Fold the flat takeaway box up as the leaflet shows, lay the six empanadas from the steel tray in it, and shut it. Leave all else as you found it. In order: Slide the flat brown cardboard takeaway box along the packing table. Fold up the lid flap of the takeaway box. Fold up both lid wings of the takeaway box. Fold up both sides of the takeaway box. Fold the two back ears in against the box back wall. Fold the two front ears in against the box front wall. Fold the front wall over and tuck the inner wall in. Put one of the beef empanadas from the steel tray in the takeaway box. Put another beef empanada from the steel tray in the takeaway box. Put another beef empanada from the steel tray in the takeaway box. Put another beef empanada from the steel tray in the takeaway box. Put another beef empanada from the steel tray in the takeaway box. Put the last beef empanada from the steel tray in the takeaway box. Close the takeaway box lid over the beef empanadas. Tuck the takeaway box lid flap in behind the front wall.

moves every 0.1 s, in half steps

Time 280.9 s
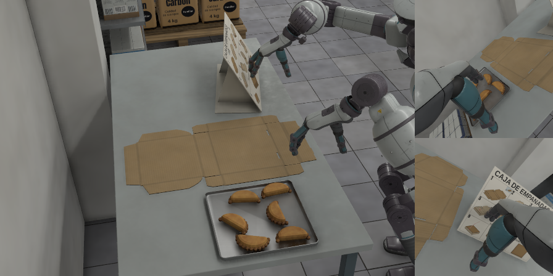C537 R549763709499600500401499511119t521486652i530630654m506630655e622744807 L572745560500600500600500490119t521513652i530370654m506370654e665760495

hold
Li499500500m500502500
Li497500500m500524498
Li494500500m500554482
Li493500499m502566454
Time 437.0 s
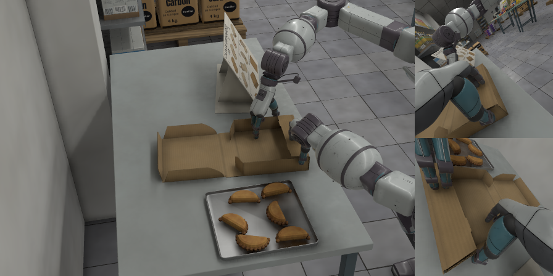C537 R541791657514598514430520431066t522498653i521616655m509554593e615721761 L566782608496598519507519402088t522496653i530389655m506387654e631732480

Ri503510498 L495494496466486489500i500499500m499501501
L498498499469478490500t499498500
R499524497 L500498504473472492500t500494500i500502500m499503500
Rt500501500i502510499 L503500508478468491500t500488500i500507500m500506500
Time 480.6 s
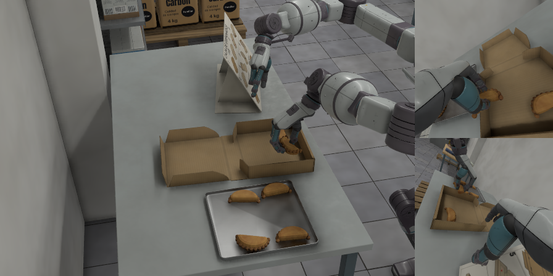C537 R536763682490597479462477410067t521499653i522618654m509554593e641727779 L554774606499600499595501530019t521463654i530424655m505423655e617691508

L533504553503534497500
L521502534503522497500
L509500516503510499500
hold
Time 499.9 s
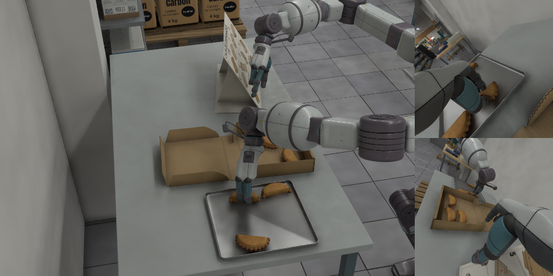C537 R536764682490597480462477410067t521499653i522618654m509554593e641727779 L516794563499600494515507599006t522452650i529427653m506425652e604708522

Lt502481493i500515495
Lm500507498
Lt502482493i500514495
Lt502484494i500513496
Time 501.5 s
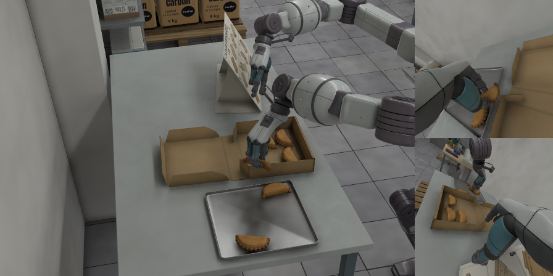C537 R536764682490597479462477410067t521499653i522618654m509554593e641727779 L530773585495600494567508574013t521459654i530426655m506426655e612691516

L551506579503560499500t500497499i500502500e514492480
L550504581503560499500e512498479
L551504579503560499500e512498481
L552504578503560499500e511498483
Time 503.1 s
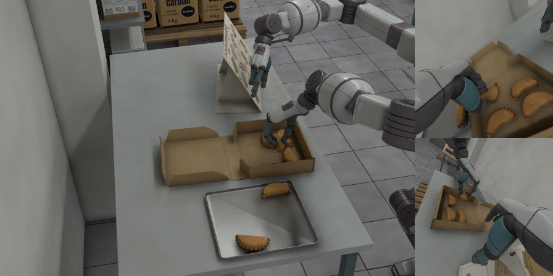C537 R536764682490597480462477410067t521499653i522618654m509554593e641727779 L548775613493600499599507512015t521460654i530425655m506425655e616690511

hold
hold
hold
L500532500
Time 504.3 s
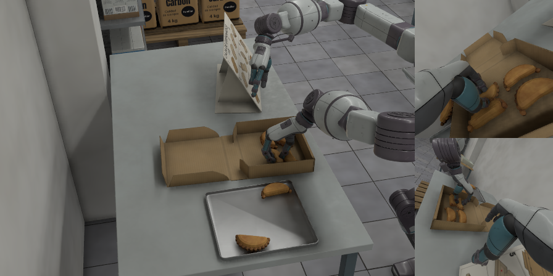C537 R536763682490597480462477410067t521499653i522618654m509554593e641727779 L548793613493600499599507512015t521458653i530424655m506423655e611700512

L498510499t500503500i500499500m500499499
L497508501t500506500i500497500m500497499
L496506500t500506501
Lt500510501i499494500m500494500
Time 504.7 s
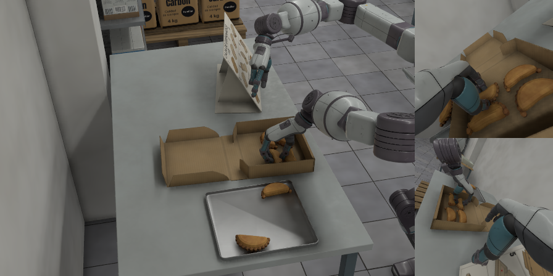C537 R536764682490597480462477410067t521499653i522618654m509554593e641727779 L547793613493600499599507512024t521463653i530420654m506419654e611701512

L496502499t501507501i499496500m500497500
L498480499t501510500i500495500m500495500
L496450499t501507500i500499500m500499500e511470498
L497420497t501509500i500497500m500496500e520454493
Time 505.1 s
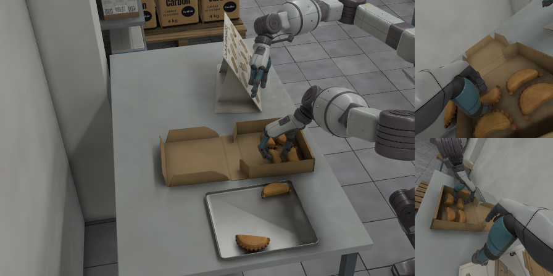C537 R536764682490597480462477410067t521499653i522618654m509554593e641727779 L546787612493600499599507512038t522473653i530415655m506415654e612698512

L495406490500498500500t500502500i500498500m500498500e526448488
L487424456501488498500t500502500i500495500m500495500e531460473
L475456420501478498500t499503500i500492500m500493500e533482459
L465484388501470498500t499505500i500491500m500492500e534498449
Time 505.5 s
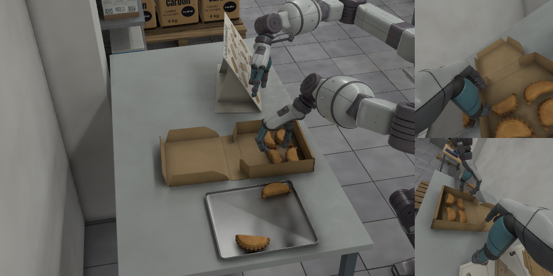C537 R536763682490597479462477410067t521499653i522618654m509554593e641727779 L543774601494600499597506523049t522477653i530408655m506408654e618691507

L458496373501466498500i500494500m500494500e535504447
L458502368501464496500e532512450
L457502370501464496500t500501500e530510456
L458502368501464498500e528510461
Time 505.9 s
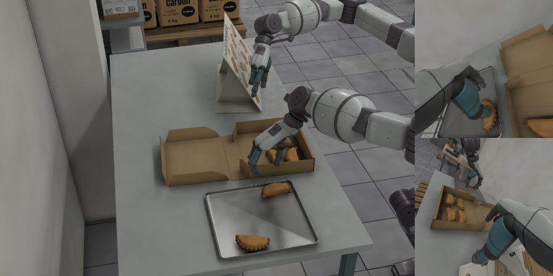C537 R536763682490597480462477410067t521499653i522618654m509554593e641727779 L534774574497600500588503547056t521480653i530404655m506404654e625692496

L458500368500464500500e526510465
L458502368499464497500e522512470
L458502368499464497500e518512475
L457502370501464498500e515514478
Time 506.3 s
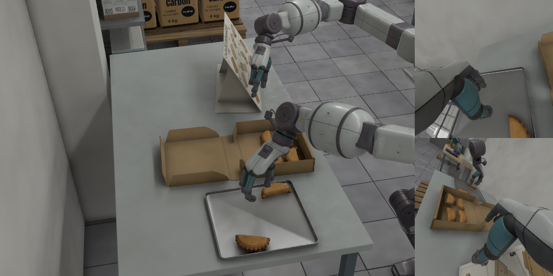C537 R536763682490597480462477410067t521499653i522618654m509554593e641727779 L525774546499600500573501568056t521480653i530404655m506404654e630695489

L457500370501464498500e511514483
L461502378499468497500e504514491
L466504393498472499500e499508497
L474502422498478499500e499510497
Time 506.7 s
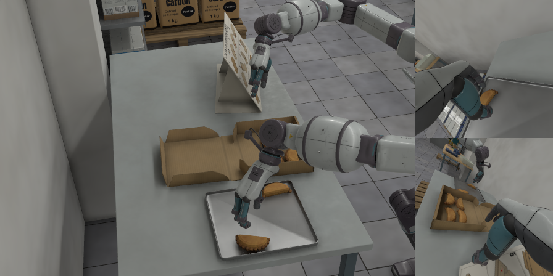C537 R536764682490597480462477410067t521499653i522618654m509554593e641727779 L517775521500600501556499583056t521480653i530404655m506404654e631698486

L484500451498486499500e495506502
L491500477
hold
L499498502499500502500
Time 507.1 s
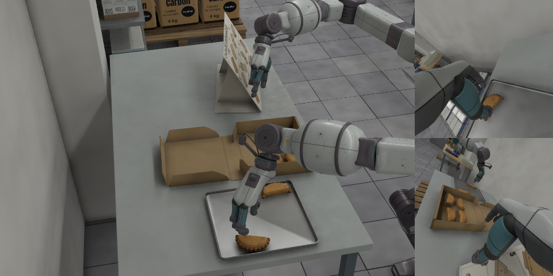C537 R536764682490597480462477410067t521499653i522618654m509554593e641727779 L516774517501600501552499585056t521480653i530404655m506404654e631699486

hold
L500500500
L500504494497500501500
L502514462488502508500
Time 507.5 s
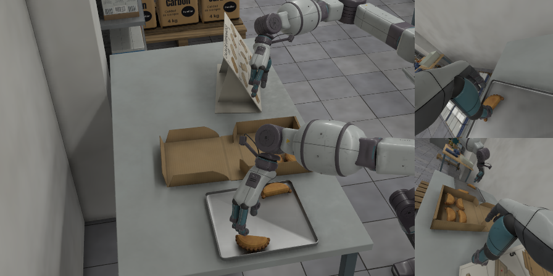C537 R536764682490597480462477410067t521499653i522618654m509554593e641727779 L516775516499600499552501585056t521480653i530404655m506404654e631699486

L504528427478502513500e523510474
L506536410475502516500e526512471
L505538420475504514500e523532468
L503548452483504511500e513550473
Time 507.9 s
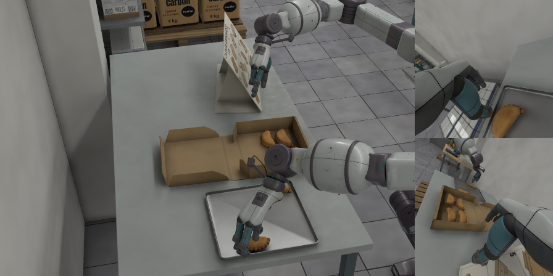C537 R536763682490597480462477410067t521499653i522618654m509554593e641727779 L516782498489598482553521582056t521480653i530404655m506404654e636702480

L500554483
L496542511
L492514527
L491502535
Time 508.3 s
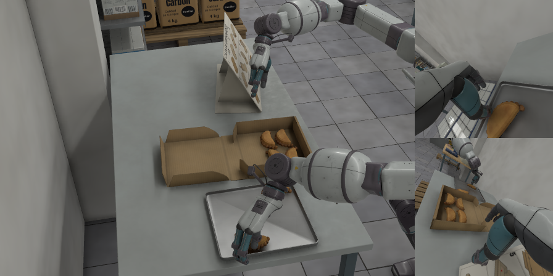C537 R536764682490597480462477410067t521499653i522618654m509554593e641728779 L515789501488597481553523581056t521480653i530404655m506404654e635709479

L494496534
L494478526
L495456519500498500500t500498500i500502500m500501500e492474514
L498442521505488498500e491468518
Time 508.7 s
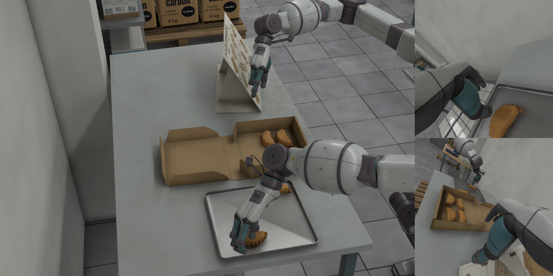C537 R536764682490597480462477410067t521499653i522618654m509554593e641728779 L514783506488597481552523582055t521479653i530405655m506404654e632707482

L504442529513476494500t501491499i500506499m500503499e481472527
L506458541523464491500t500498500i500502500m500502500
L507478550526456488500t500495500i500503500m500502500
L505488543521460489500t500503501i500499501
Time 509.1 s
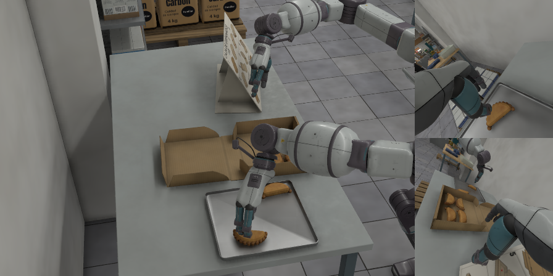C537 R536764682490597480462477410067t521499653i522618654m509554593e641727779 L516775515497600495529506595047t522474653i530408654m506406654e627703489

L503494531516472491500i500499500
L503496514508486495500t500503500
hold
L500500500
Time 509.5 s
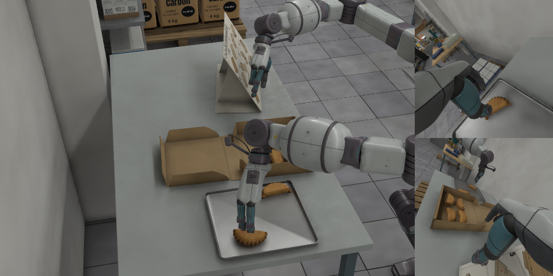C537 R536763682490597480462477410067t521499653i522618654m509554593e641727779 L517774518500600500521500598050t522477653i530407654m506407654e624704492

hold
hold
hold
L502532501500496500500e494508504
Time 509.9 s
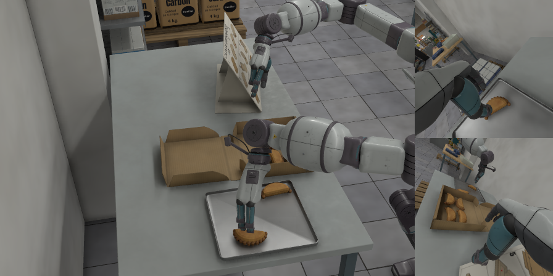C537 R536764682490597480462477410067t521499653i522618654m509554593e641727779 L516775518500600499520501598050t522477653i530407654m506407654e624704492

L504562501502494501500e493520502
L504574501502494501500
L502560501
L502548501500498500500
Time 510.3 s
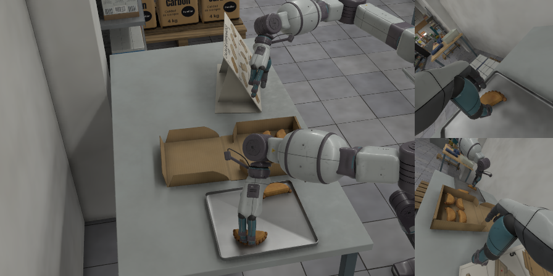C537 R536764682490597480462477410067t521499653i522618654m509554593e641727779 L517789518500600500517500599050t522477653i530407654m506407654e622709493

L499536502t500499500i500501500m500501500
L499528502t500497500m500500501
L500524500t500493499i500504500m500501500
L500512500t500499500i500501500m500500501
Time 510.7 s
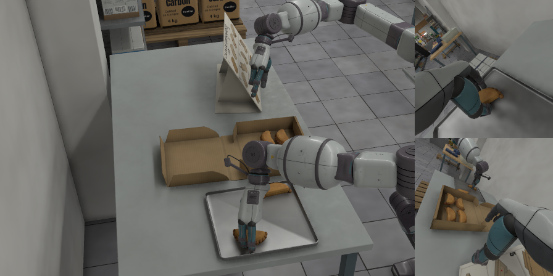C537 R536764682490597480462477410067t521499653i522618654m509554593e641727779 L517794519500600500517500599045t522473653i530409654m506407654e621713493

Lm500501500
Li500499500
Lt500498500i500503500m500504499
L500502500t500496500i500503500m500502500
Lt501486498i500509499m500505499
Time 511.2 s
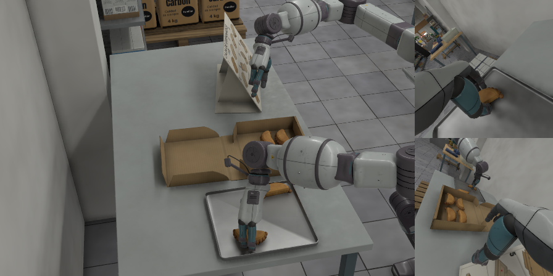C537 R536764682490597480462477410067t521499653i522618654m509554593e641727779 L517794519500600500517500599043t522473653i530410654m506410654e621713493

Lt501481496i500512497m500506498
Lt502475493i500517496m500510497
Lt502477493i500516496m500510498
Lt502480493i500514496m500509498
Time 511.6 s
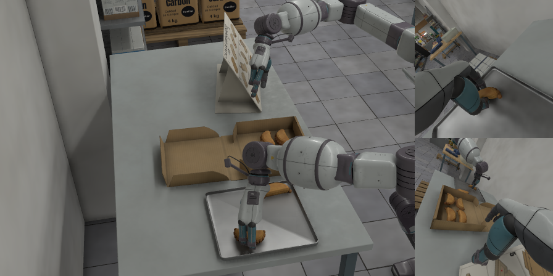C537 R536764682490597480462477410067t521499653i522618654m509554593e641727779 L517795519500600500517500599015t523455649i530422652m506418652e621714493

Lt502484495i500513497m500508499
Lt501485495i500513496m500507498
Lt501485495i499514496m500507498
Lt502484494i499514495m500507498
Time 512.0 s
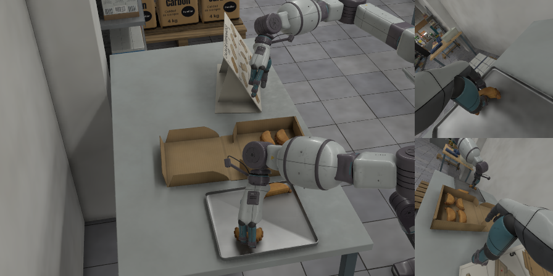C537 R536764682490597480462477410067t521499653i522618654m509554593e641727779 L517794519500600500517500599007t523451649i530425652m506422652e621714493

Lt502484494i499514496m500507499
Lt502485495
Lt501486496i500512497
Lt501489497
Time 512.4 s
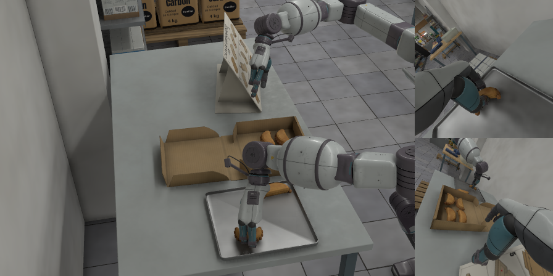C537 R536764682490597480462477410067t521499653i522618654m509554593e641727779 L517794519500600500517500599006t522451650i529426653m505425653e621714493

Lt501491498i500509498m501504500
L500490500t500496499i500506499m500502500
L500470500t500498499i500504499m500502500e502478501
L500444500t500498500i501504500
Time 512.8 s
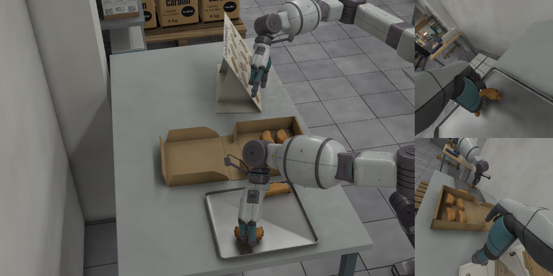C537 R536764682490597480462477410067t521499653i522618654m509554593e641727779 L517792519500600500517500599011t522456652i529425654m506424654e621712493

L500418500t500498500i501503499m500502500
L503412510500504500500t500498500i500503499m500501500e508462501
L502420529500508500500i500502499e506460507
L504448557500518500500t500497499e499466513
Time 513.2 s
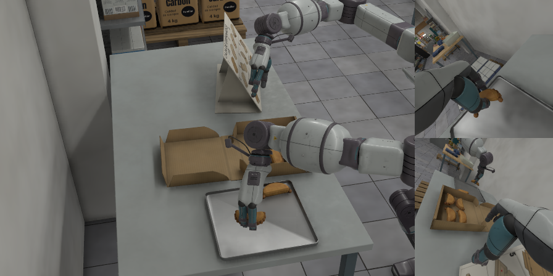C537 R536763682490597480462477410067t521499653i522618654m509554593e641727779 L517775521499600500519500598017t522460653i530424655m505423655e623704493

L507476588501528498500e494476517
L509494611501534498500t500497499e488486521
L509500621500536500500i500502500e481492527
L509502621500536500500e481496527
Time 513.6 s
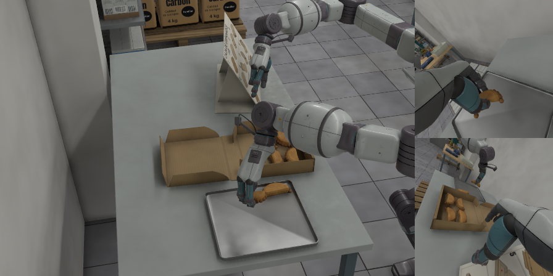C537 R536764682490597480462477410067t521499653i522618654m509554593e641727779 L519772542500600500541500591019t521462653i530423655m505423655e621700497

L509502621500538500500e476494534
L509504621500538500500e478492535
L511502624502538501500t500497499e477492538
L511502622503536499500e474500541
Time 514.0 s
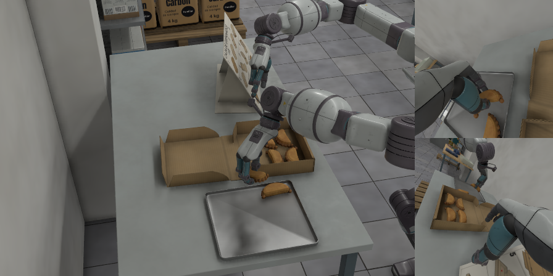C537 R536764682490597480462477410067t521499653i522618654m509554593e641727779 L521773568500600499564501577019t521462653i530423655m505423655e616699505

L509502621503536499500e473502543
L509504621503538499500e474498546
L509502621502538501500e473500549
L509500621502538501500e475500548
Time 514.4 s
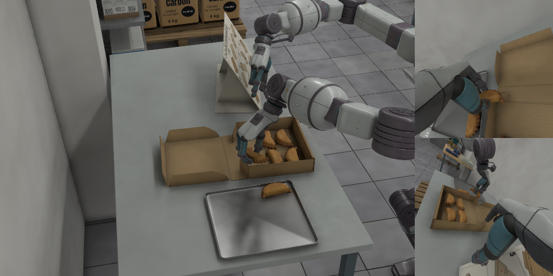C537 R536764682490597480462477410067t521499653i522618654m509554593e641727779 L523773594500600500582500557020t521463653i530423655m505423655e610698515

L509502621502538501500e474504552
L509504621500538500500e475504555
L509502623502538501500e473508558
L509502617502536501500e475508559
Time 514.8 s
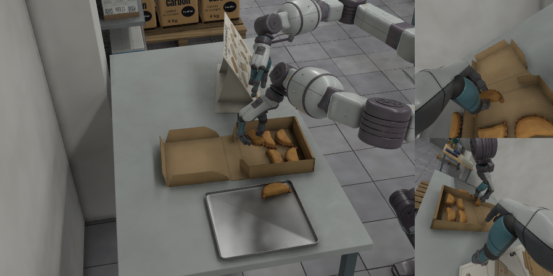C537 R536764682490597480462477410067t521499653i522618654m509554593e641727779 L526774620500600499595500532020t521463653i530423655m505423655e605699527

L508502604502532501500e480506552
L507502584502524501500e484510543
L504498557502516501500e489508528
L501500530502510501500e494506515
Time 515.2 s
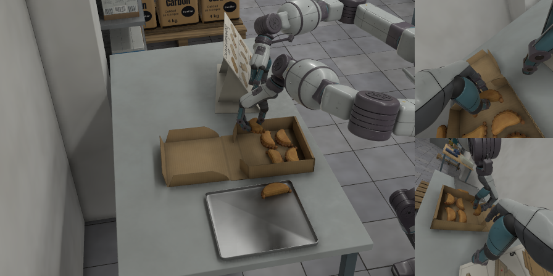C537 R536764682490597480462477410067t521499653i522618654m509554593e641727779 L527774638500600499599500514020t521463653i530423655m505423655e601701537

Le501496503
hold
hold
hold
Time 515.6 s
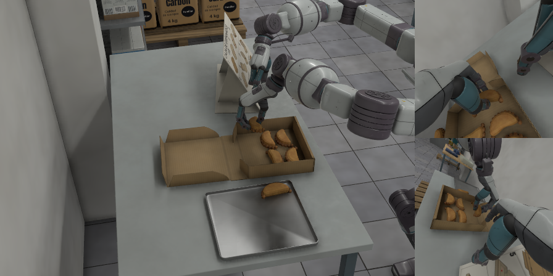C537 R536764682490597480462477410067t521499653i522618654m509554593e641728779 L527774639500600500599500512020t521463653i530423655m505423655e601700538

hold
hold
hold
hold
